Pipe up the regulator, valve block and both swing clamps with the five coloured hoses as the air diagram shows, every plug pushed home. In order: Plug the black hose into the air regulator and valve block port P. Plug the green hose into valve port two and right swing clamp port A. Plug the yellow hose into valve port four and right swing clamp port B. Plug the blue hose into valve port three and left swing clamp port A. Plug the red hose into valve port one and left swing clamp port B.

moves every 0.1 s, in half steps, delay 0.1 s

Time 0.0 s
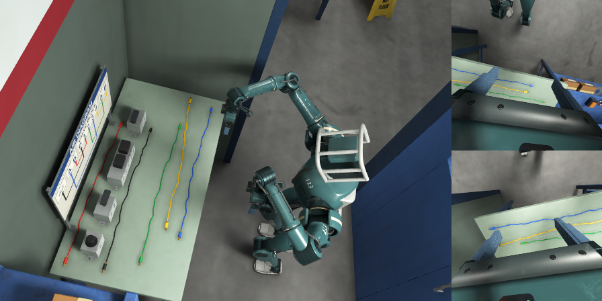C560 R570911521500600500484500401110e635867557 L591880415500600500485500401110e632845354

hold
R500494500 L500494500
R500482500e500482500 L500482500e500482500
R500466500e500464500 L500466500e500464500
R500452500e500456500 L500454500e500456500
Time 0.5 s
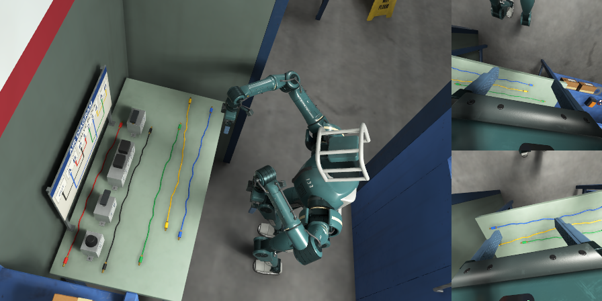C560 R570907521500600500484500401110e635865557 L591877415500600500485500401110e632844354

R500450500e499456497 L500450500e501456503
R500454500e499458497 L500454500e501458503
R500460500e500460500 L500460500e500460500
R500468500e501462503 L500468500e499462497
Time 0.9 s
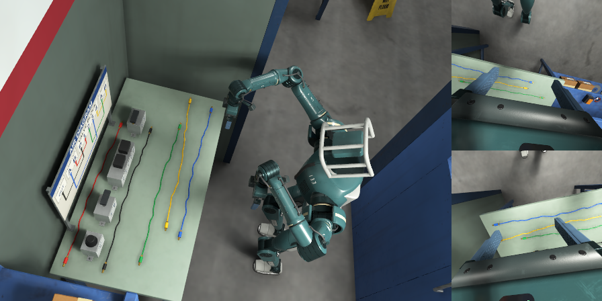C560 R570897521500600500485500401110e635855556 L591866415500600500485500401110e632834354

R500482500e500472504 L500482500e498472495
R500496500
hold
hold
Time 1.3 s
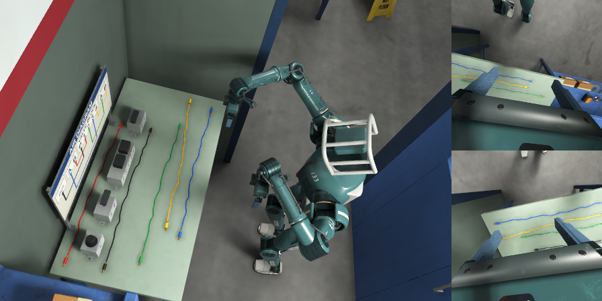C560 R570894521500600500484500401110e635849557 L591863415500600500485500401110e632828354

hold
hold
B503501500
B511502500
B522503499
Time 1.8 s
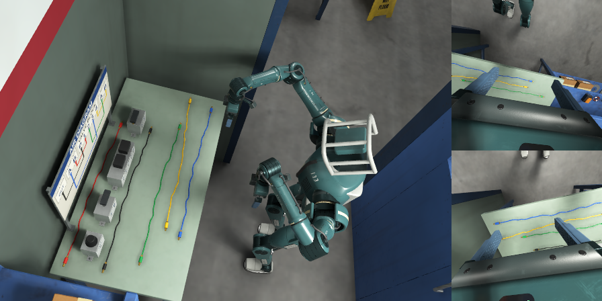C560 R570893521500600500484500401110e634850557 L591863415500600500485500401110e631828354

B533505499
B543507499
B551509499
B557510499
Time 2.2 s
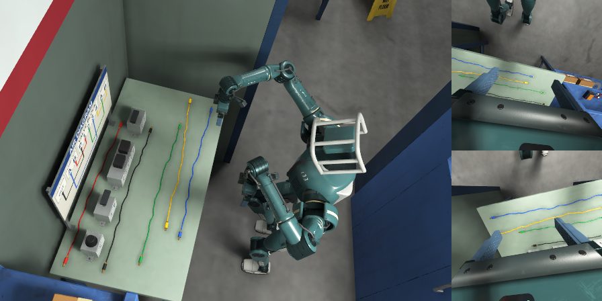C560 R556893522500600500484500401110e621850557 L577863415499600500485500401110e618828354

B560510498
B563511498
B563511498
B563510499
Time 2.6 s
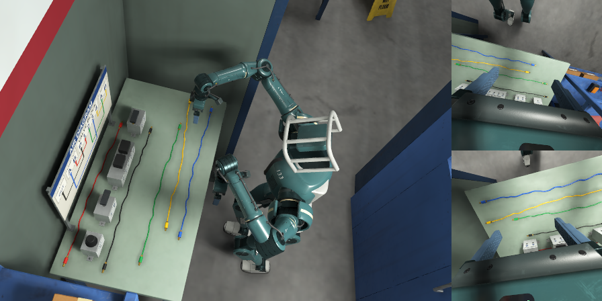C560 R529894522500600500484500401110e595850557 L550863415500600500484500401110e590828354

B559509499
B553509499
B547508498
B539507499
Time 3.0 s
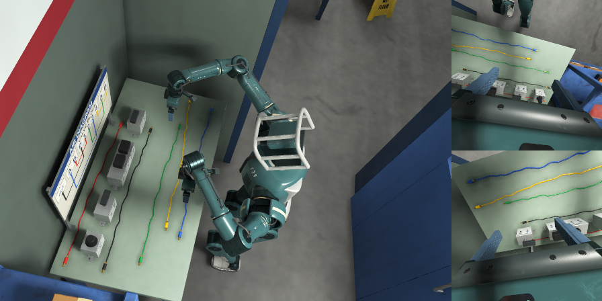C560 R503894522500600500483500401110e568850557 L522863416500600500484500401110e563828354

B529505499
B518503500
B507501500
hold
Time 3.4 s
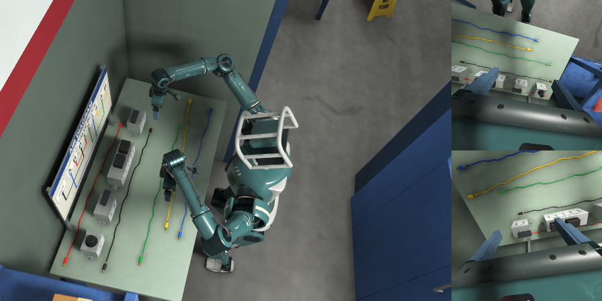C560 R489894523501600500483500401110e555850557 L508863416500600500483500401110e549828354

hold
hold
hold
R498510503502506501460 L487516490499494502460
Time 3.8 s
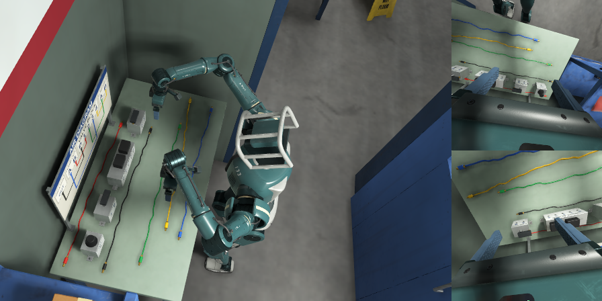C560 R489893523500600500483500401110e555850557 L509863416500600500483500401110e549828354

R497520505504512505460 L478532478499486506460
R496530507507520508460 L464552466499478511460e488534468
R494540510508528509460 L451566456498472512460e486542464
R493544512508530509460 L445574451497468514460e492540466
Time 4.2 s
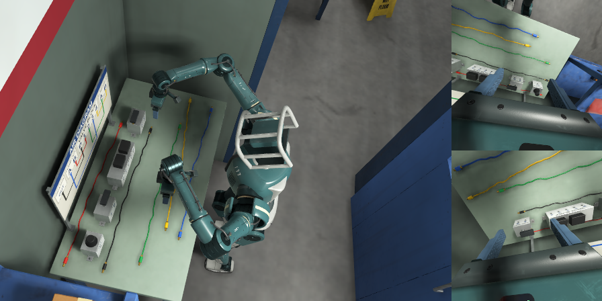C560 R489898524497600503474502403089e555850559 L504870412495600499493498400087e548832350

R493546512510532510460 L444574450496468516462e487548465
R493546512510532510500 L445574451497468517500
R493548512510532510500 L444576448497466517500
R495546513510532510500 L444576448496466516500e489548475
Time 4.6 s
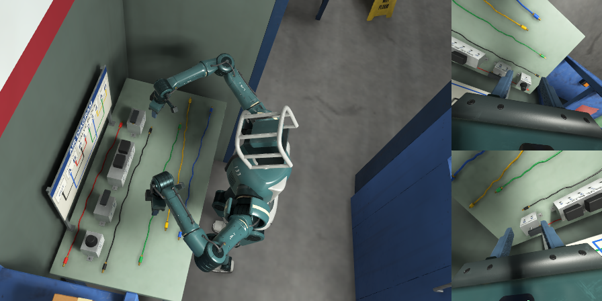C560 R487908526491599512452506413053e555852560 L491886401484599494518497402051e545842343

R494546515510532510500 L444576448496466516500e485552478
R492546514510532510500 L444574448498468515500e486552480
R493546512512530511500 L444574448497468517500e487544486
R496546511512530511500 L445574446496466516500e487542490
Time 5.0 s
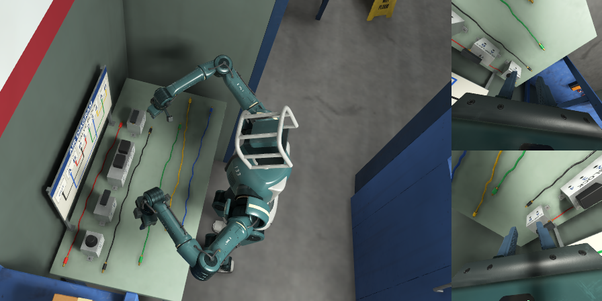C560 R486918529488597523431508428040e554854559 L479903389475596487543499410040e542853338

R497546514509532512500 L445574446496466516500e485544494
R495546513509532512500 L444574448497466517500e485536498
R495544513510532510500 L445572446497468517500e484534500
R497546514510532510500 L445574446496468516500e480540503
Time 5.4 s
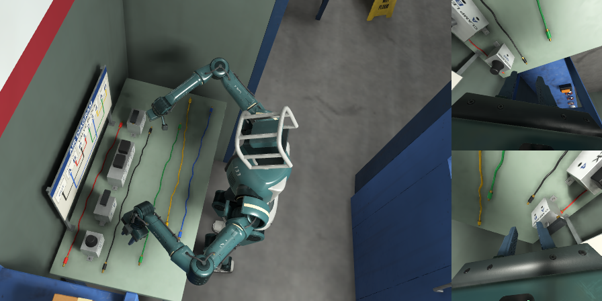C560 R485928532486593533416507447040e551857557 L467920377468592477565503424040e539862337

R496548511510532510500 L445574446496466516500e476536510
R493554512510532510500 L444574448497468517500e471528518
R488558514510530510500 L445574455498472515500e467524525
R476566514507522508500 L447576472497480510500
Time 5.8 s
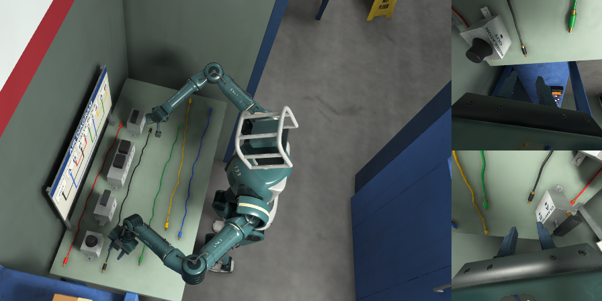C560 R484940535489589544405503470040e545861553 L455936365465588467581511442040e533869339

R466572511504514505500e471560479 L450576488499488506500
R470562508e477560484 L459562500
R479540504e486534488 L472540505499500502500
R489518503499500502500 L488518505
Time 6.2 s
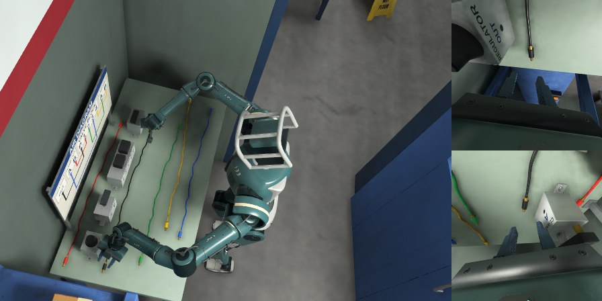C560 R478954538491587549402501482040e539873548 L444953361464586462586514451040e525876347

hold
hold
hold
R501514498500502500500 L499514502e501514498
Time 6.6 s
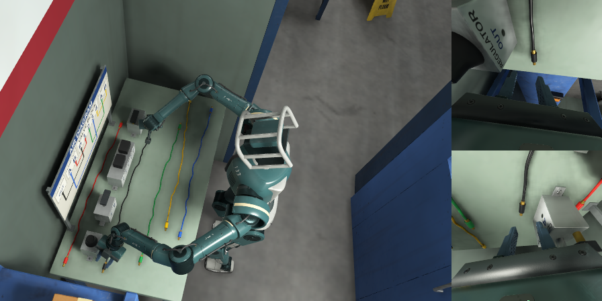C560 R477956538491587549402500482040e538874547 L443955362464585462586514450040e523877349

R503532499500504500500 L499530502500498500500e497530501
R503548499501504498500 L501548498e494530506
R503556499501504498500 L502556501500498500500
R503552499 L502550501
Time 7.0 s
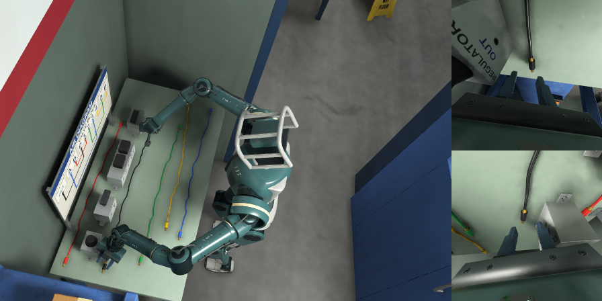C560 R477964538493587549401501484040e537878546 L443963362464585462586514451040e523882350

R500540500 L499538502
R500528500 L498528499
R500520500 L500522500
R500512500
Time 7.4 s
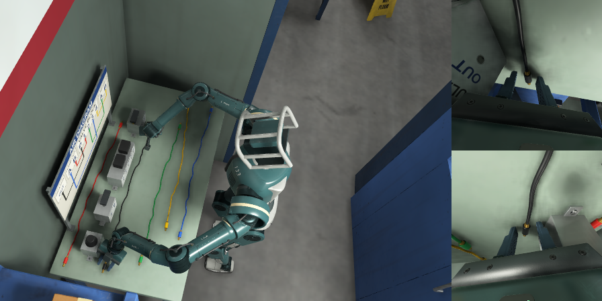C560 R477972538493587550401501485040e536884544 L443971362465585462587514452040e521886352

hold
hold
R500510500497500501460 L500508500500500500460
hold
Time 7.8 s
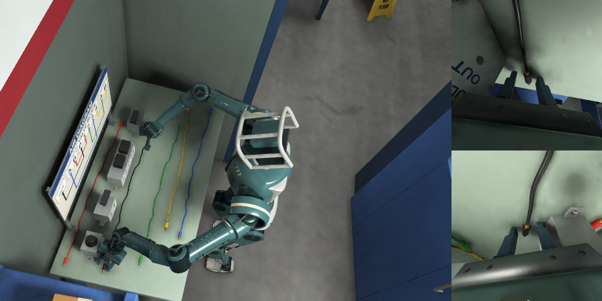C560 R477972538493586550401501485040e535884543 L443971362464585461587514452040e521887352

L499508502
hold
hold
hold
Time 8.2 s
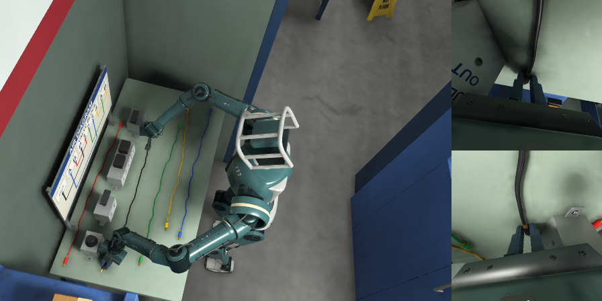C560 R478972538493587549401501485014e536884544 L444971362465585461587514452014e521887352

hold
hold
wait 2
L498498499499506497500
L499492497498512495500
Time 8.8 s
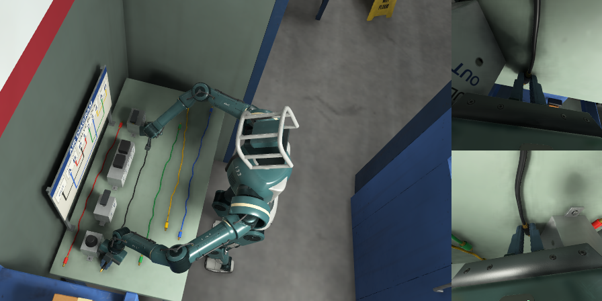C560 R478972538493587549401500485014e536884544 L443971362464585462586514451013e521887352

L499496497495520493500
L498504499493528492500
L498508499492532491500
L498510499492530491500e501494498
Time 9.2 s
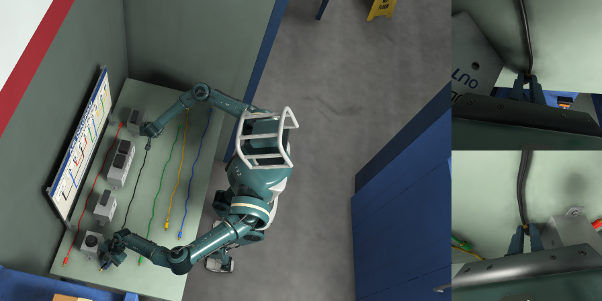C560 R478972538493587549401501485014e536884544 L444971362462586465577508437013e522886351

L498508499493524492500
L498508499495516493510
L499510497496510495509
R497510501500500500500
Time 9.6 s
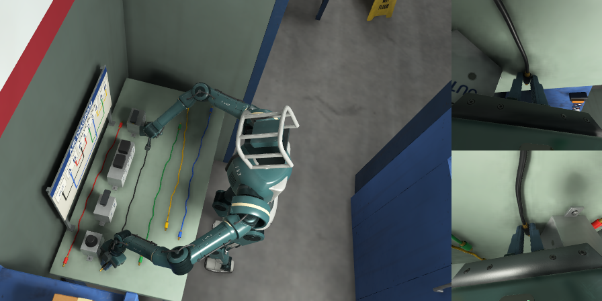C560 R478972538493587549401500485013e535884544 L444972362461586467566501425022e522885350

L497506501
L498506499501500498497
L498506499501500498490
L498506499500498500490
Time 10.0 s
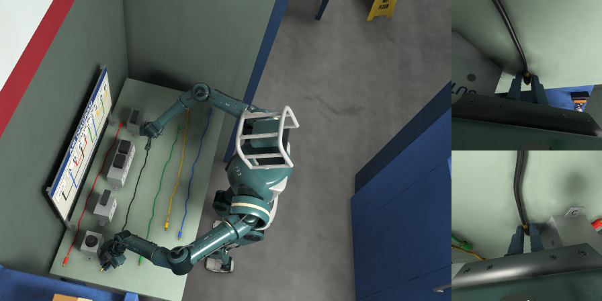C560 R478972538493587549401501485013e535884543 L443972362461586468565501424017e522885350

L498506499498498499493
L498506499498500499493
L498506499500500500493
hold
hold
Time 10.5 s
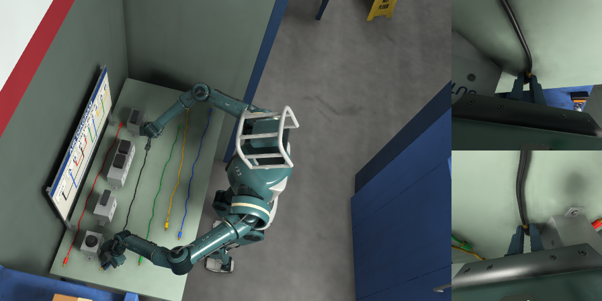C560 R478972538493587549401501485013e535884543 L443972362461586467566501425013e522886350

hold
L498506499500500500515
hold
hold
hold
